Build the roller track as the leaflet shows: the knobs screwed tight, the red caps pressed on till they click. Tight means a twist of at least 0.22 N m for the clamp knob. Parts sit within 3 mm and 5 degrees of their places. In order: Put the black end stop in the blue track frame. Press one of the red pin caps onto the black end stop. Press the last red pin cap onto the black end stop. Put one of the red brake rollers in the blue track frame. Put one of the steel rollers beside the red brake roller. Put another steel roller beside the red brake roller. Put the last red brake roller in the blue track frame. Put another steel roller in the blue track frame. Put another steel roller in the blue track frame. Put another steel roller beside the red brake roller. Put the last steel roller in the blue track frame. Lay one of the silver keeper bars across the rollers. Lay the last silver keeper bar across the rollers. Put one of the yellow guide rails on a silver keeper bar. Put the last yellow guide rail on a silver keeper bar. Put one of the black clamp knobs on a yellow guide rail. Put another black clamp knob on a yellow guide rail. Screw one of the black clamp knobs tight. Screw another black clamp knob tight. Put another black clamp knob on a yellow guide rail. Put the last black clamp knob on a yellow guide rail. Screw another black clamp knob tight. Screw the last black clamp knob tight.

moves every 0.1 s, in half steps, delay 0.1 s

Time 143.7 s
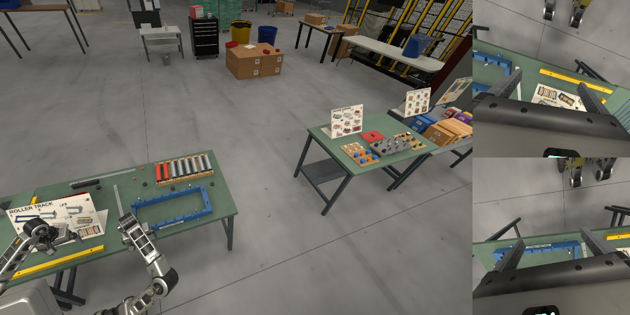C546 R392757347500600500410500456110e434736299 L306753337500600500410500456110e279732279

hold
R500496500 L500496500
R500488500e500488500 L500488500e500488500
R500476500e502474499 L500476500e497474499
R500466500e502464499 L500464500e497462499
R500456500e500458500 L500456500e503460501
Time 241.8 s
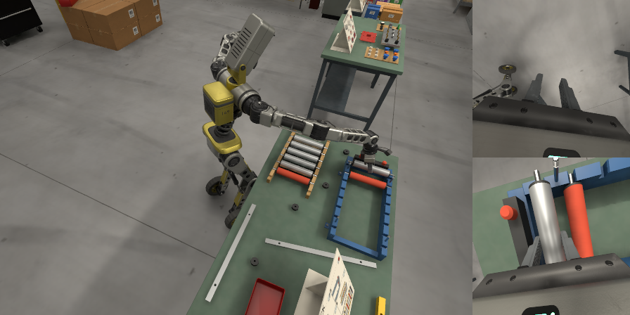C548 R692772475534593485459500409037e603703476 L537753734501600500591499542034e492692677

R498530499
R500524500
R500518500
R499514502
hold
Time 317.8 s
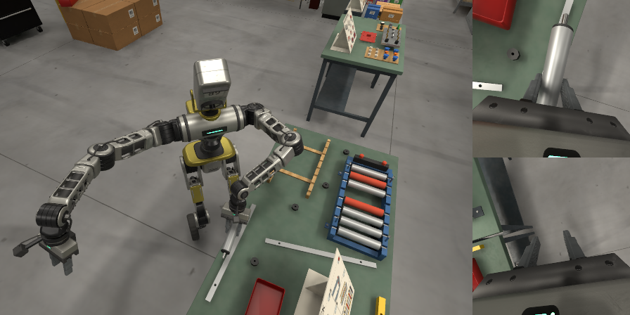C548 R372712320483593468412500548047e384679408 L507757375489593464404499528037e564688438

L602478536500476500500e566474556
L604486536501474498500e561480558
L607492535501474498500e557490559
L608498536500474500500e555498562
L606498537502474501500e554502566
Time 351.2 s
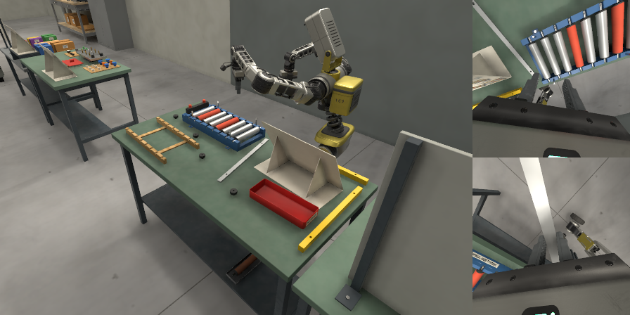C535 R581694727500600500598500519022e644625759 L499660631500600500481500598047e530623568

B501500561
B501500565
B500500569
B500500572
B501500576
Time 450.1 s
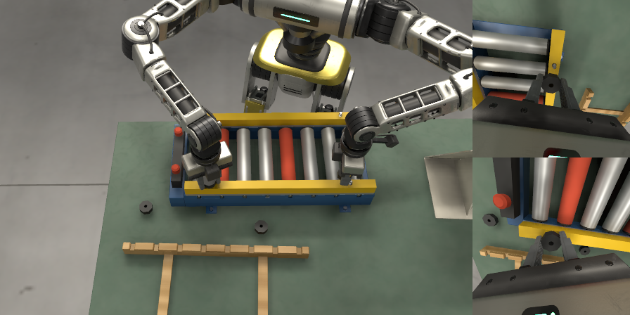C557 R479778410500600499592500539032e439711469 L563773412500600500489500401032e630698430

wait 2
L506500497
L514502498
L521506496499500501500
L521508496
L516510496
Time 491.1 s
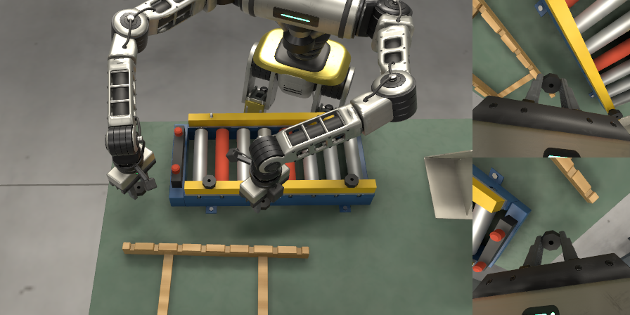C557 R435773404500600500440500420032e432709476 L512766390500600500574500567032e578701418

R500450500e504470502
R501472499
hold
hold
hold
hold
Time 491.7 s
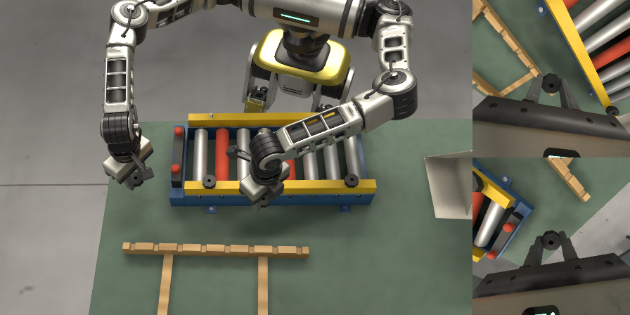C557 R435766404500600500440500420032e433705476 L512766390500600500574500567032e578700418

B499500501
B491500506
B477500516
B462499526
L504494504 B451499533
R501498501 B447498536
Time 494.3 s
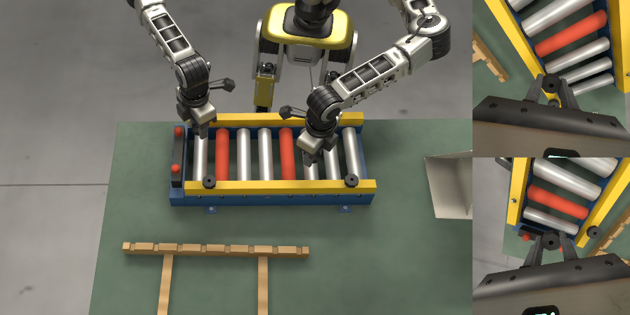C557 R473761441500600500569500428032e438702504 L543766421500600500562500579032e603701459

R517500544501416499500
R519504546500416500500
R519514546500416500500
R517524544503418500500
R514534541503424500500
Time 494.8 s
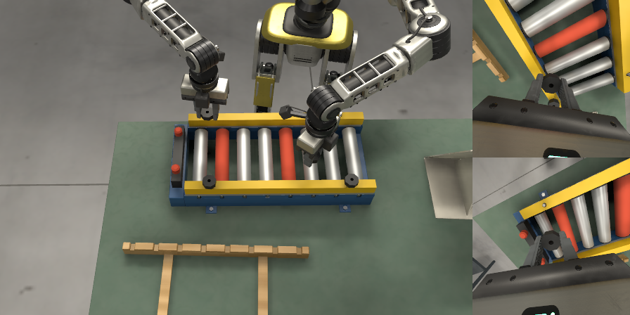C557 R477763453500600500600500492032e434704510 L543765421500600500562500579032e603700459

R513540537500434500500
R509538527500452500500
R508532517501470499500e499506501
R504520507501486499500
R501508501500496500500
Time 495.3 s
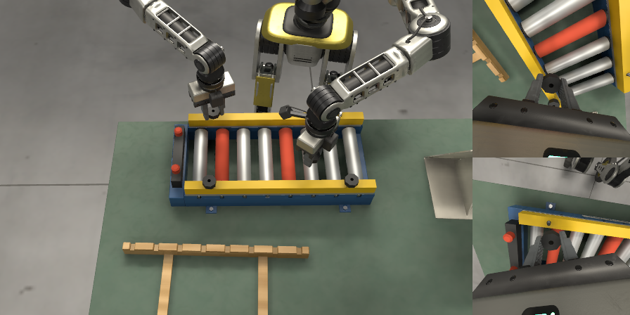C557 R480773460500600501592500539032e432708512 L543765421500600500562500579032e603700459

hold
hold
R500500500
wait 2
R497502506
R494504514
R492506518
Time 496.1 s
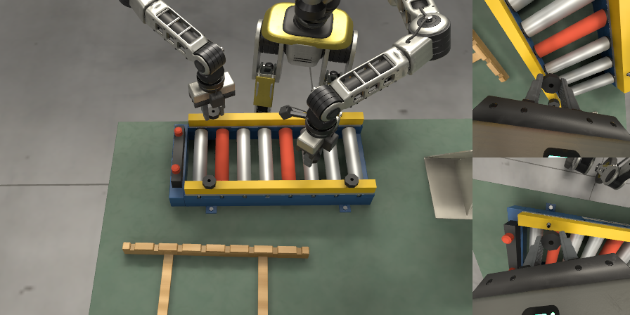C557 R480773462500600500592500539032e431708514 L543765421500600500562500579032e603700459

R492508518
R493510513499500499500
R496512507
R498514504
R499514501
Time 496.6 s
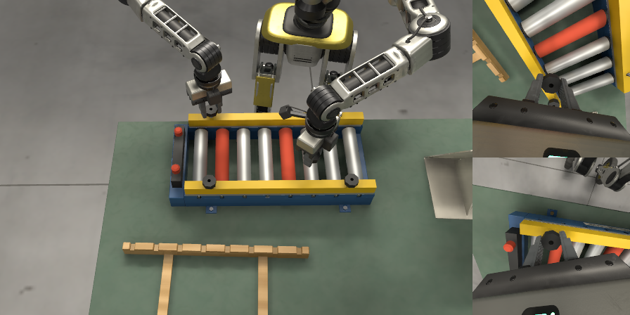C557 R478776465501600500592499539032e429710517 L543765421500600500562500579032e603700459

R500512500
R500508500
R500506500500500500500
hold
hold
L504496510500480500500
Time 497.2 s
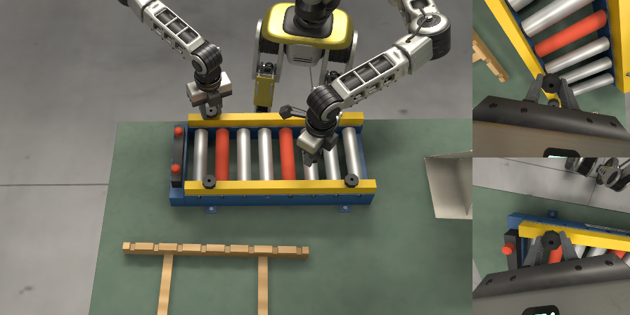C557 R478778465500600500592500539032e429710516 L543765421500600500562500579032e603700459

L509490521500458500500
L513484531500442500500
L514482539500428500500
L519484543501420499500
L520488544503416500500
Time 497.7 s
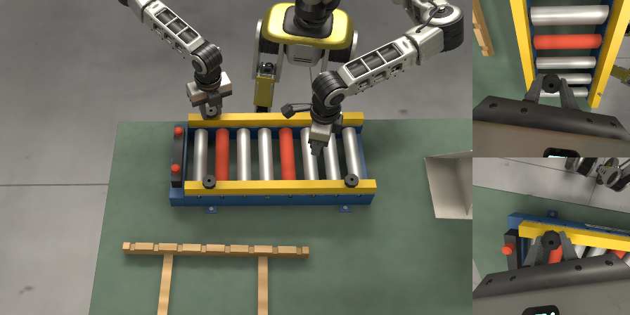C557 R478778465500600500592500539032e429710516 L547761430500600500508500600032e611694461

L519494543501414501500e528468515
L517498544500414500500e521466516
L519498546501414499500e521470516
L520500544501414499500e521472516
L519500543500414500500e519472518
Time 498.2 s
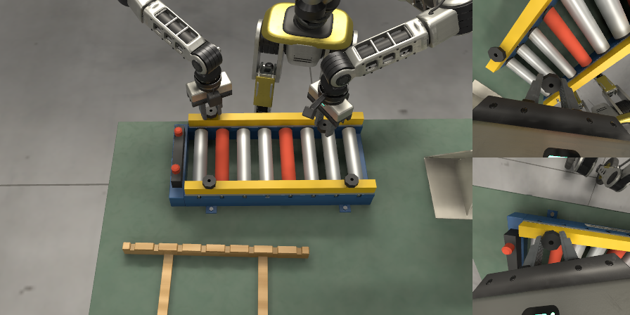C557 R478778465500600500592500539032e429710516 L552761441500600500438500579032e617687465

L517500544500414500500e518472519
L519500546501414501500e516470520
L520500544503414500500
L519502543501416499500
L517508544501416499500
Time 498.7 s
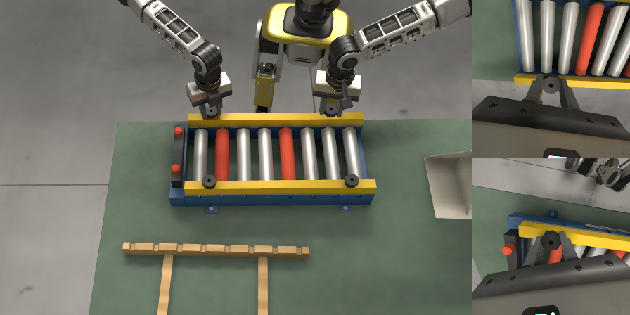C557 R478778465500600500592500539032e429710516 L557761454500600500400500508032e622679470

L519516546500414500500
L519524543500414500500e508490512
L519534540501420499500e511510497
L515538536501430499500e510518490
L509536527500448500500
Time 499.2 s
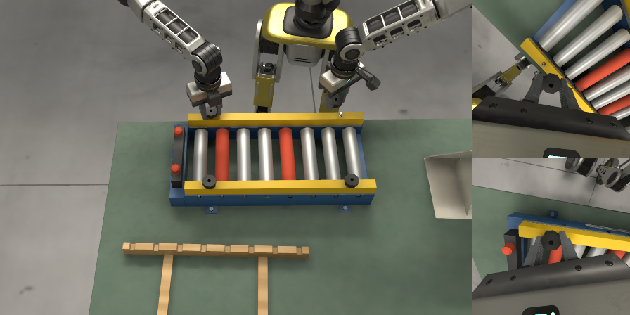C557 R478778465500600500592500539032e429710516 L562767466500600500424500435032e624676473

L507528516500466500500
L504518507500484500500
L500510503
L500504500
hold
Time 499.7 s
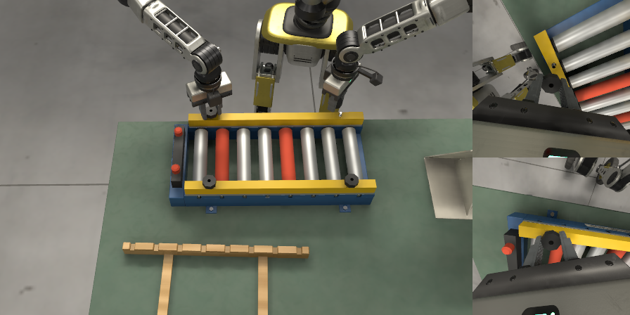C557 R478778465500600500592500539032e429710516 L564773469500600500439500421032e623677472

hold
L499500499500498500500
hold
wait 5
L500502497
hold
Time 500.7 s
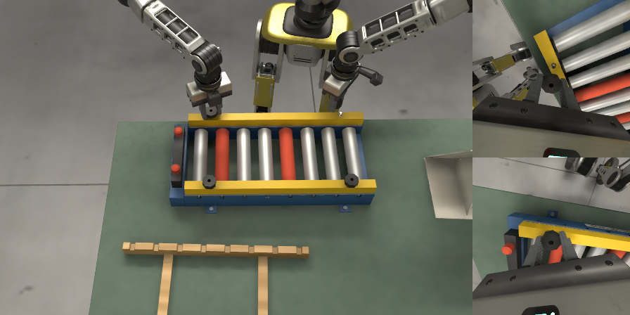C557 R478778465500600500592500539032e429710516 L564773469500600500440500420032e623677472

hold
hold
L504500496
L512502492
L517506486
L517508486e524518496
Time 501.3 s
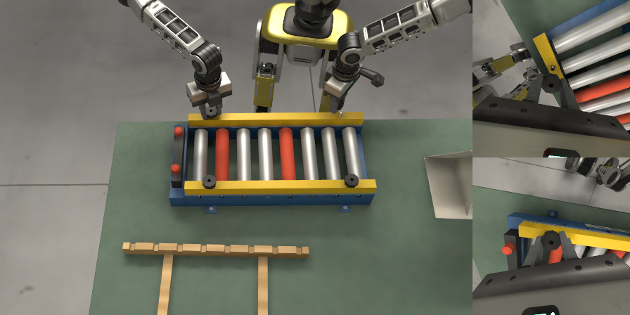C557 R478778465500600500592500539032e429710516 L565773468500600500440500420032e625678472

L514510489e523524492
L509512492e514522492
L502514496e506520492
L499514499e503520492
L501512499e504518493
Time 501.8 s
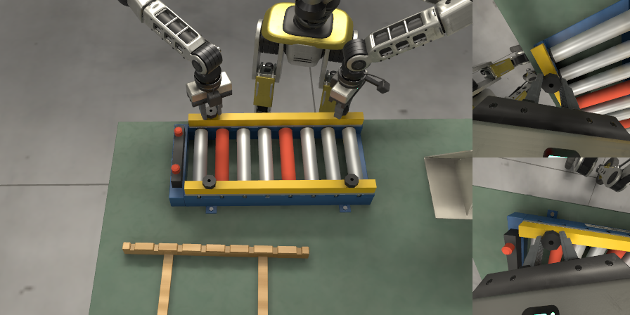C557 R478778465500600500592500539032e429710516 L568777466500600500440500420032e629684470

L501508499e506516495
L500504497e506508497
hold
hold
R500506500500548500500 L500504497500546500500
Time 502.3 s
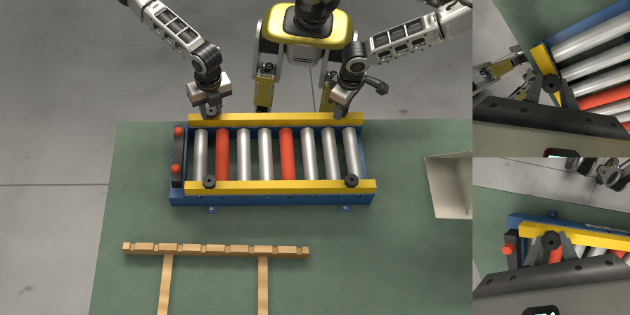C557 R478778465500600500592500539032e429710516 L568778466500600500440500420032e630686469

R500506500500596500500 L500504497500592500500
R500506500500612500500e501498499 L500504497500608500500
R500506500500614500500 L500502497500610500500
R500506500500614500500 L500502497500610500500e504508499
R501506499500614500500 L500502497500610500500
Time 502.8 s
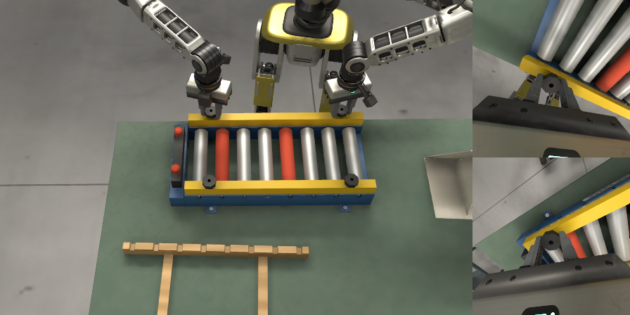C557 R478778465500600499588500453032e429710516 L568778466500600500400500493032e632690468

R501506499500614500500e500496500 L500502497500610500500
R501506499500612500500 L500502497500610500500e506510497
R501506499500612500500 L500502497500610500500
R501506499500614500500 L500502497500610500500e503508497
R501506499501614499500 L500502497500610500500
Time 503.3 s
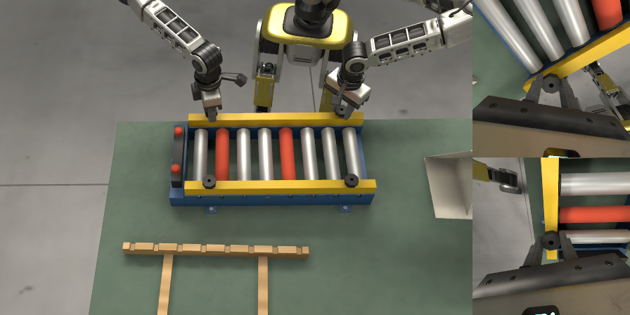C557 R478778465500600500501500400032e429709516 L568778466500600500444500583032e633692468

R501504499500614500500 L502502496500610500500e503506500
R501504499500614500500 L502502496500608500500
R501504499499614499500 L502502496500608500500
R501504499500614500500e501496499 L502502496500610500500e504504499
R501504499500614500500 L502502496500610500500
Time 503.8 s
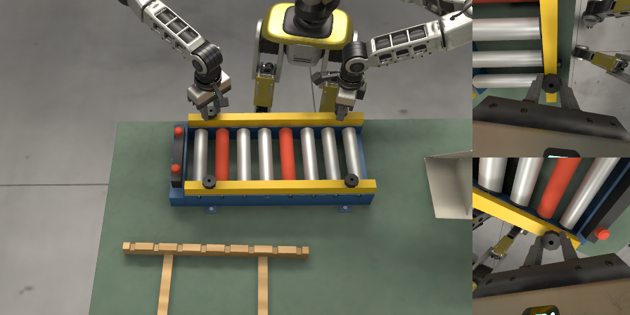C557 R478778465500600500412500453032e429709516 L568778466500600500544500590032e634694468

R500504497499614499500 L502502496500608500500
R500504497499614499500 L502502496500608500500e503506500
R500504497500614500500e500496500 L502502496500610500500
R500504497500614500500 L502502496500610500500
R500504497500614500500 L502502496500608500500
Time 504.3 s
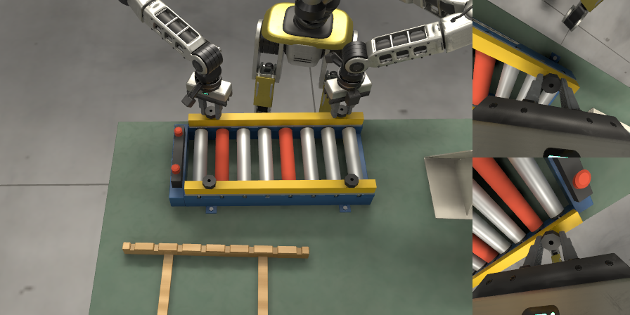C557 R478778465500600500417500555032e429709516 L568778466500600500600500507032e635696467

R500504497500614500500 L502502496500608500500e503504500
R500504497500614500500 L502502496500610500500
R500504497500614500500e500496500 L502502496500610500500
R499504499500614500500 L502502496500608500500
R499504499500606500500 L500502497500600500500
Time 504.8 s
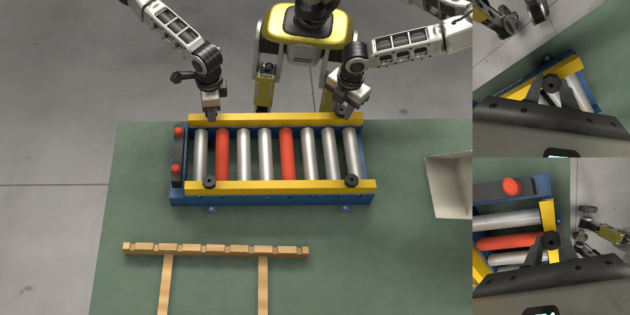C557 R478778465500600500498500600032e429709516 L568778466500600500565500424032e636698467

R499504499500566500500 L500502497500562500500e500500500
R499504499500524500500 L502500496500522500500
hold
hold
R499504499500500500515 L500502497500500500515
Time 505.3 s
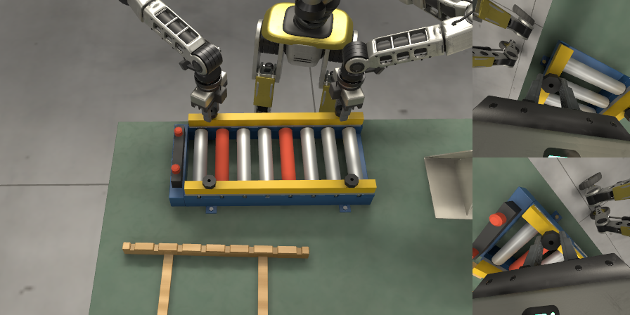C557 R478778465500600500548500588032e429709516 L568778466500600500522500402032e636698467

R499504499500500500512 L500502497500500500512
hold
hold
R501500501499492501500 L500498500500492500500
R500500500500454500500 L500500500500452500500
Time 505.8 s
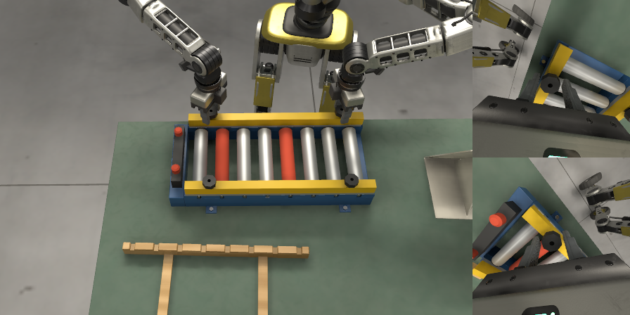C557 R478778465500600500547500588044e429709516 L568778466500600500522500402044e636698467

R500500500500412500500e501496499 L500500500500410500500
R500500500500392500500 L500500500500392500500
R501498499500388500500 L500500500500390500500e496490501
R500500500500390500500 L500500500500388500500
R500500500500390500500e500498500 L500500500500388500500
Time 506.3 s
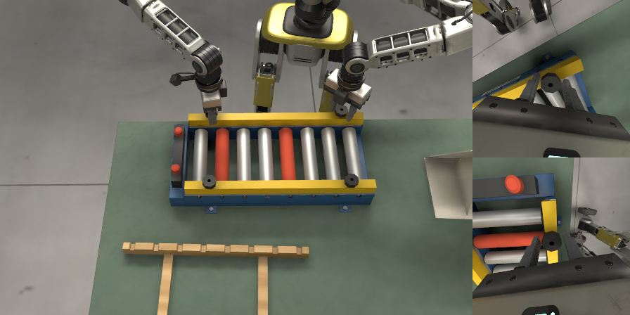C557 R478778465500600500462500592044e429710516 L568778465500600500589500455044e635697467

R500500500500388500500 L500500500500390500500
R500500500500388500500 L500500500500390500500e499490501
R500502500500390500500 L500500500500388500500
R500500500500390500500 L499500501500388500500
R500500500500388500500e499496501 L500500500500390500500e496490501
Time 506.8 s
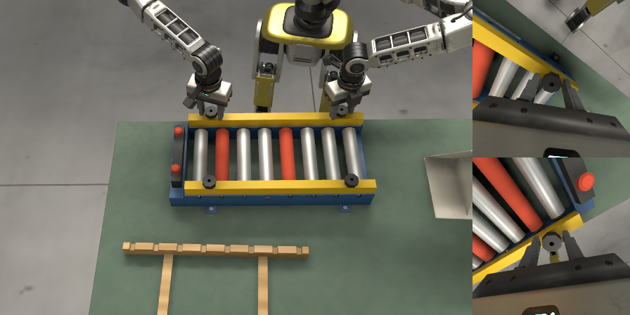C557 R478778465500600500401500512044e429710516 L568778465500600500582500557044e634695467

R500500500499388499500 L500500500500390500500
R500500500500390500500 L500500500500388500500
R500500500500390500500 L500500500500388500500
R500500500500388500500e500498500 L500500500500388500500e496492501
R500500500500388500500 L500500500499390501500
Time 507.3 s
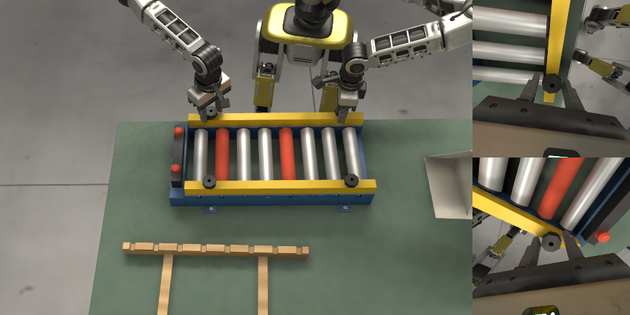C557 R478778465500600500434500425044e429710516 L568778466500600500500500600044e634694468

R500500500500390500500 L500500500500390500500e494488503
R500500500500390500500 L500500500500388500500
R500500500500388500500 L500500500500388500500
R500500500500388500500e500496500 L500500500500390500500
R500500500500390500500 L500500500500390500500
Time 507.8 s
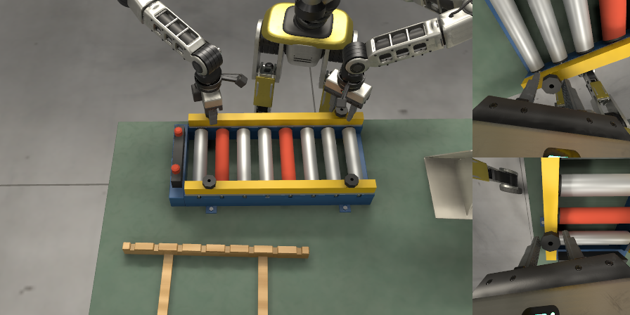C557 R478778465500600500544500410044e429710516 L568778466500600500408500539044e633691468

R500500500500390500500 L500500500500388500500e491486503
R500500500500388500500 L500500500500388500500
R500500500500388500500 L500500500500390500500
R500500500500390500500e500496500 L500500500500390500500e491486503
R500500500500398500460 L500500500500396500460
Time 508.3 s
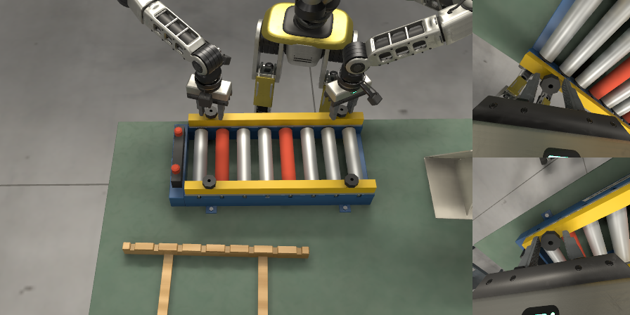C557 R478778465500600500600500495044e429710516 L568778465500600500421500438044e631687469

R500500500500436500460 L500500500500436500460
R500500500500478500490 L500500500500478500461
R500500500500496500490
R500500500500508500490 L499500499500508500500
R500500500500548500500 L499500499500550500500
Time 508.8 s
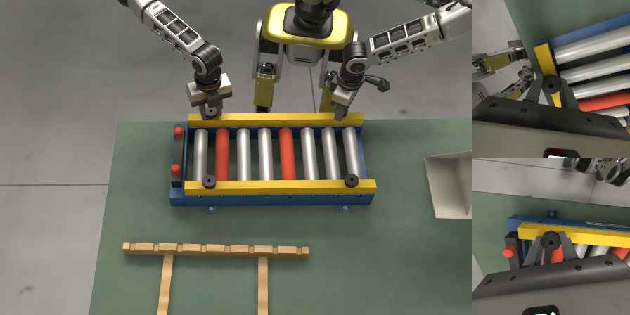C557 R478778465500600500595500533033e429710516 L568778466500600500451500413032e630687469

R500500500500590500500 L499500499500592500500
R500500500500608500500e501496499 L499500499500610500500e506512497
R500500500500610500500 L499500499500612500500
R501500501500610500500 L499500499500612500500e504508499
R501500501500612500500 L500500500500612500500
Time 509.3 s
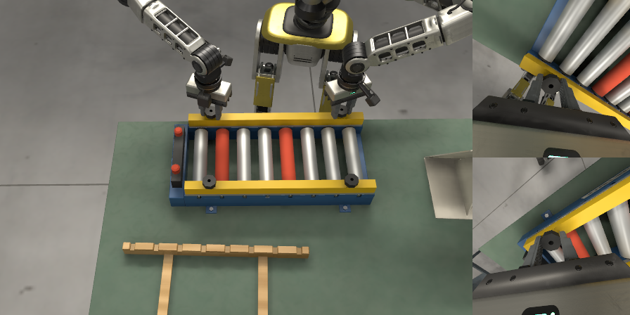C557 R478778465500600500585500448033e429710516 L568778466500600500401500484032e632690468

R503500500500612500500e500494500 L501500499500612500500
R503500500500612500500 L501500499500612500500
R503500500500612500500 L501500499500610500500e504504499
R503500500500610500500 L501500499500610500500
R501500499500610500500 L501500499500612500500
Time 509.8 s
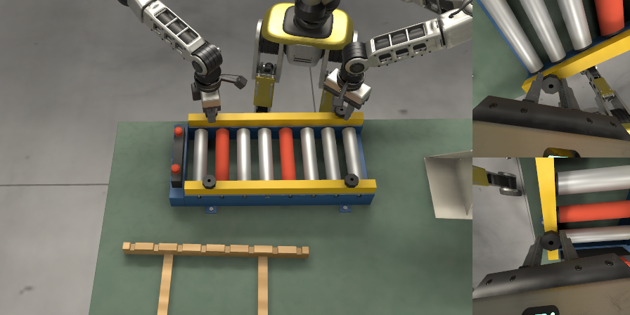C557 R478778465500600500505500400033e429710516 L568778466500600500430500572032e633692468

R503500497499612499500 L503500497500612500500
R503500497499612499500e500496500 L503500497500612500500e503504500
R503500497500612500500 L503500497500612500500
R503500497500612500500 L504500496500612500500
R502500496499610499500 L504500496499612499500
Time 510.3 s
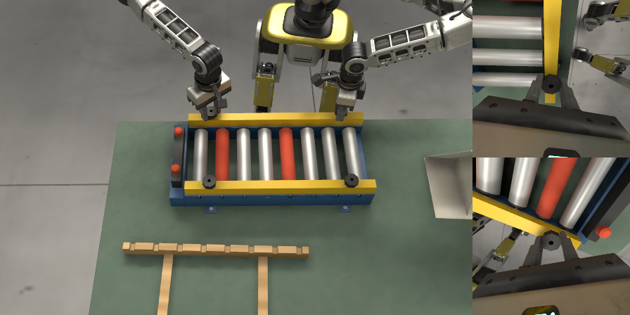C557 R478778465500600500415500447033e429710516 L568778466500600500530500595032e634694467

R502500496499610499500e500496500 L503500494499612499500e503502500
R502500496500612500500 L503500494500612500500
R502500496500612500500 L503500494500610500500
R500500497499612499500 L503498494500610500500e503502500
R500500497500612500500 L502498493499612501500
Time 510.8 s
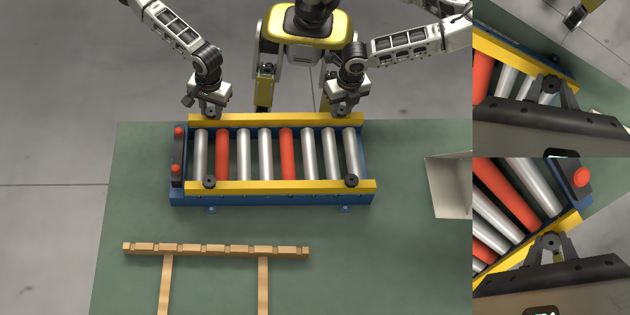C557 R478778465500600500418500557033e429710516 L568778466500600500600500509032e635697467

R500500497500612500500e501494499 L500498494499612501500
R500500497499612501500 L500498494500612500500
R500498497500610500500 L500498494500612500500e500504500
R499498499500610500500 L500498494499612501500
R499498499500604500500 L499498496499604501500
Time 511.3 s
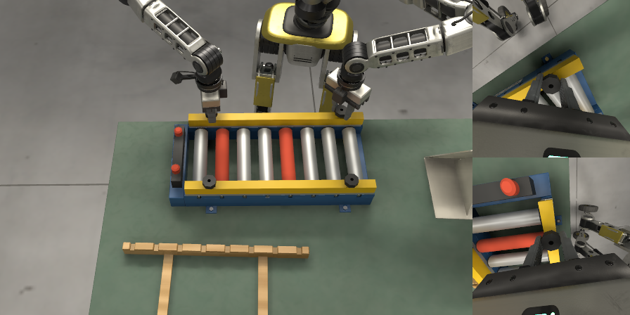C557 R478778465500600500511500599033e429709516 L568778466500600500555500417032e636699467

R499498499500564500500 L499498496500564500500e500498500
R499498499500522500500
hold
hold
R499498499500500500514 L499498496500500500514
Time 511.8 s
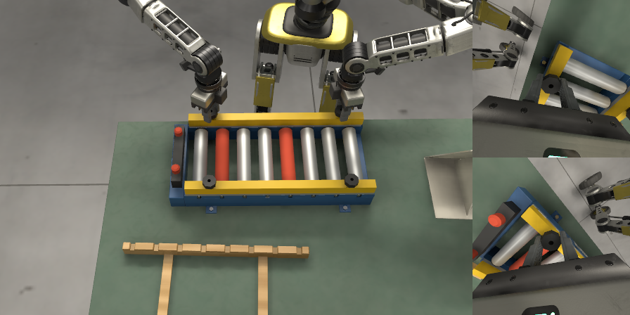C557 R478778465500600500548500588033e429710516 L568778466500600500519500402032e636698467

R499498499500500500511 L499498496500500500512
hold
hold
R500502503500492500500 L500500500500492500500
R501502501500452500500e501494499 L500500500500452500500
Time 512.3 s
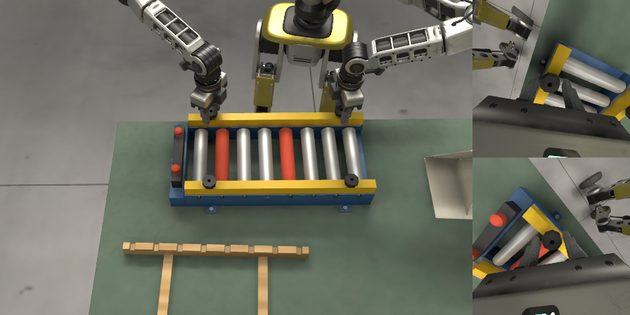C557 R478778465500600500548500588044e429709516 L568778465500600500520500402044e636698467

R500500500500408500500 L500500500500410500500
R500498500500390500500 L500500500500392500500
R500500500500388500500 L500500500500388500500e499492501
R500500500499386501500 L500500500500388500500
R500500500499386501500e501498499 L499500501499390501500
